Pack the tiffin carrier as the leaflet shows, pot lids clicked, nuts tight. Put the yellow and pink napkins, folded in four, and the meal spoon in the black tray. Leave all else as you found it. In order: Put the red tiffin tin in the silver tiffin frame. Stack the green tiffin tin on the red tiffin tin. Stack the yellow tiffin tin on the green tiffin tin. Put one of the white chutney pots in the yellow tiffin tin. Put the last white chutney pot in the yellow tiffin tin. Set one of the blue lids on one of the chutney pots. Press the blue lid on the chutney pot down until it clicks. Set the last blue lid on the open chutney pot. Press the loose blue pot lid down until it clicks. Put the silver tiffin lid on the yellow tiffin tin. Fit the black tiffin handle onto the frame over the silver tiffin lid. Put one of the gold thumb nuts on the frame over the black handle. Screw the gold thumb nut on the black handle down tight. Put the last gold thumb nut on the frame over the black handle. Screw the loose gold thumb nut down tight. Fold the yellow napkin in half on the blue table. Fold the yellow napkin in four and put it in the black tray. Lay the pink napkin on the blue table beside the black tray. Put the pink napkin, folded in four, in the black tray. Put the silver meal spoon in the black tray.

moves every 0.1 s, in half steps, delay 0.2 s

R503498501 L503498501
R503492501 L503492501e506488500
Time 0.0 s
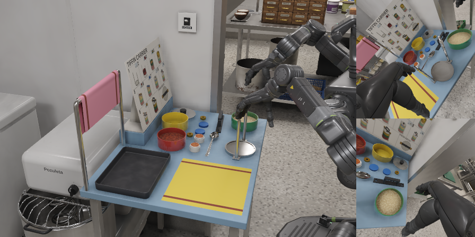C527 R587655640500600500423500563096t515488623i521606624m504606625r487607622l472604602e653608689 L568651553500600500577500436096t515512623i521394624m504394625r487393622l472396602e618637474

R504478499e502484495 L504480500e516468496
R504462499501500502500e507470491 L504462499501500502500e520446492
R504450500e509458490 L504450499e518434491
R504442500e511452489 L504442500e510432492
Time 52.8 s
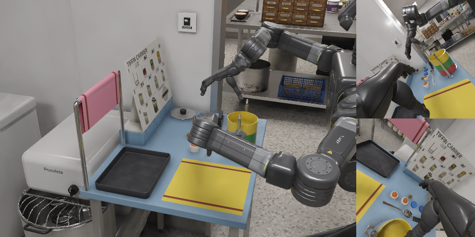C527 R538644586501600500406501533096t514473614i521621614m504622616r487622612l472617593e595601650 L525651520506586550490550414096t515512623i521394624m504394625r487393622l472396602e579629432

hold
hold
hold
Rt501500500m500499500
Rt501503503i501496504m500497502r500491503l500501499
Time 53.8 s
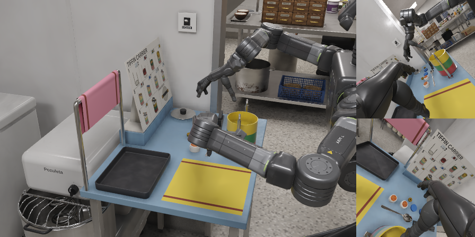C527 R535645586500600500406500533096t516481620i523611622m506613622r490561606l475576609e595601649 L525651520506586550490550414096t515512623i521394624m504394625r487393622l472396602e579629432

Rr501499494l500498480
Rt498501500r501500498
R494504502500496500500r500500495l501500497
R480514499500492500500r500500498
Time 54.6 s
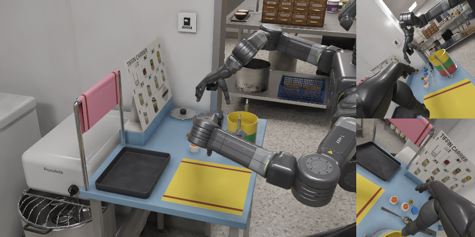C527 R529649585501600500404500526096t515488623i523604625m506606626r490541568l479539560e593605647 L525651520506586550490550414096t515512623i521394624m504394625r487393622l472396602e579629432

R460554497499480503500t500502501i501500500m500498500
R476540499i501500500r500500499
R487528499501496502500t500504502i500498501m500495500
R494524500t500508502m500499500l500500499
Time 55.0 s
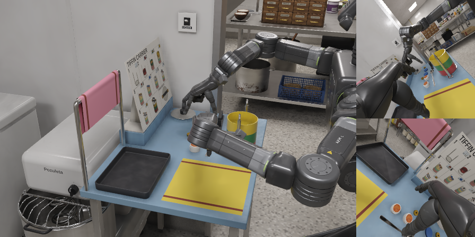C527 R518661584500600500401500512096t515489623i524603625m506605626r490540567l479539560e591612645 L525651521506586550490550414096t515512623i521394624m504394625r487393622l472396602e579629432

R496522501t500501500m500499500l501500500
R496524501498500501500t500503500i500497500m500496500l501500500
R498524501t500502501i500499500m500497500
R501524502t500501500m500499499
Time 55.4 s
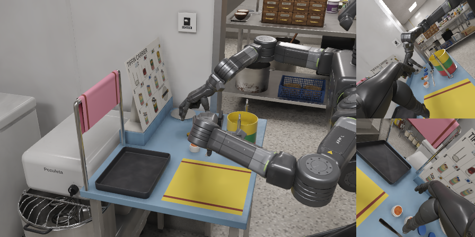C527 R517666584500600500401500511094t515493624i524601626m506603626r490540566l479539559e590615645 L525651520506586550490550414096t515512623i521394624m504394625r487393622l472396602e579629432

R501524502t500502500i500497500m500496500
R501528502i500496500m500495500
R503528501t500507500i500491499m500494500
R503526501t500508500i500497499m500495500
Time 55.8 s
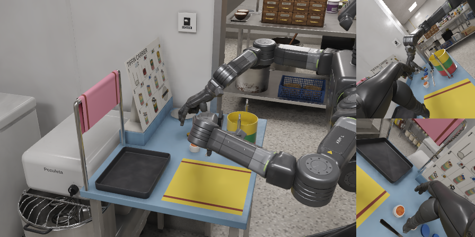C527 R516672584500600500401500511088t515495624i524598626m506598625r490540566l479539560e590618644 L525651520506586550490550414096t515512623i521394624m504394625r487393622l472396602e579629432

R503526501i500497500m500495500
R503526501t500504498i500496500m500495500
R503526501i500494500m500495500
R503526501t500504500m500495500
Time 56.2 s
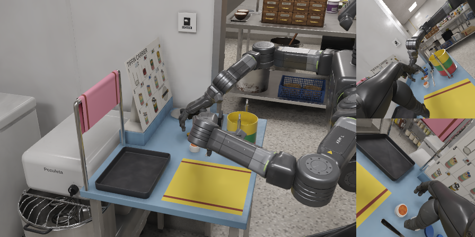C527 R516678584500600500401500511073t515503625i524592625m506592625r490540566l479539560e590621644 L525651520506586550490550414096t515512623i521394624m504394625r487393622l472396602e579629432

R503526501t500505500i500495500m500495500
R503522501t500503500i500498500m500499500
R503518501t500507500i500496500m500498500r500500499l500500499
R503512501t500502500m500498500r500499500l499500500
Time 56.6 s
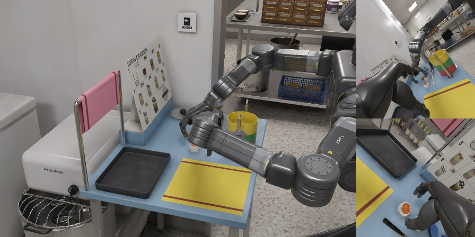C527 R516684584500600500401500511062t515508624i524585625m506586625r490540566l479539560e590624644 L525651520506586550490550414096t515512623i521394624m504394625r487393622l472396602e579629432

R503506501t500504500r500500499
Rt501510499i500494500m500494499r500500498l500500498
Rt500499500i500499500m500498500r500500501l501500500
R503498501i500501500r500500501
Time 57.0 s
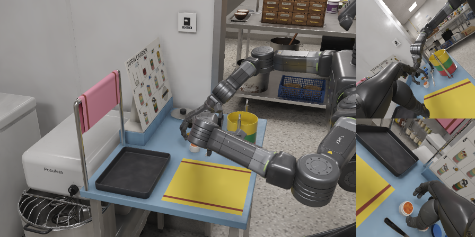C527 R516687584500600500401500511055t515513624i524582625m506584625r490540565l478539559e590625643 L525651520506586550490550414096t515512623i521394624m504394625r487393622l472396602e579629432

hold
R503500501
R503506501
R503514501
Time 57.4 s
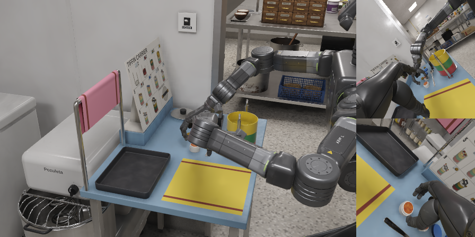C527 R516687584500600500401500511055t515512624i524582625m506582625r490540566l479539559e590626643 L525651520506586550490550414096t515512623i521394624m504394625r487393622l472396602e579629432

R503522501
R503530501
R503530501
R503526501
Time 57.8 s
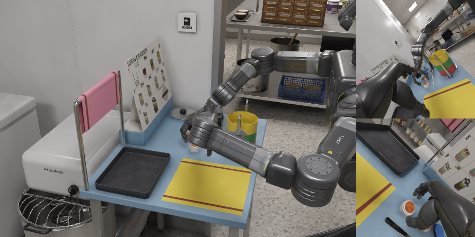C527 R516691584500600500401500511056t515511624i524582625m506582625r490540566l479539559e590628643 L525651520506586550490550414096t515512623i521394624m504394625r487393622l472396602e579629432

R503518501
R503514501
hold
hold
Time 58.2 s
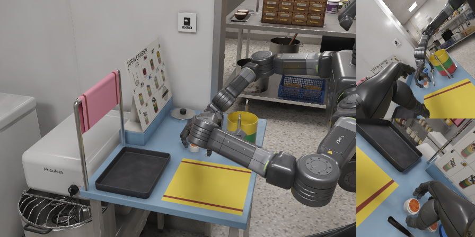C527 R516696584500600500401500511056t515511624i524582625m506582625r490540566l479539559e590631642 L525651520506586550490550414096t515512623i521394624m504394625r487393622l472396602e579629432

hold
Rt500505500i500495500m500495500
hold
Rt500505500i500495500m500495500
Rt500504500i500495500m500495500
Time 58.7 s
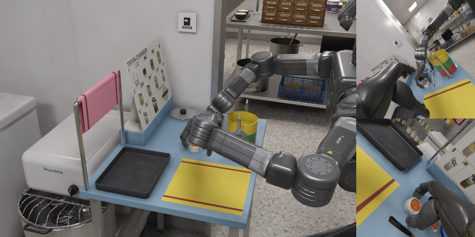C527 R516697584500600500401500511051t515513624i524580625m506579625r490540566l479539559e590631642 L525651520506586550490550414096t515512623i521394624m504394625r487393622l472396602e579629432

R503498501t500504500i500495500m500495500
Rt500504500i500495500m500495500
Rt500504500i500495500m500495500
Rt500499500i500498500m500501500
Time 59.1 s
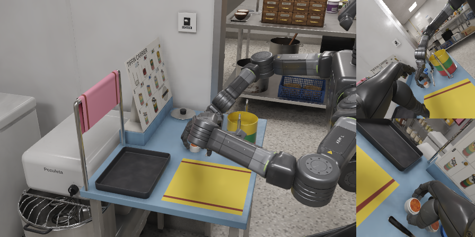C527 R516697584500600500401500511041t515518624i524574625m506574625r490540566l479539559e590631642 L525651520506586550490550414096t515512623i521394624m504394625r487393622l472396602e579629432

Rt500504499m500499499
Rt501509499i500498500m500497499r500500497l500500498
Rt501513498i499496499m500494498
Ri499495499r500500497l501500497
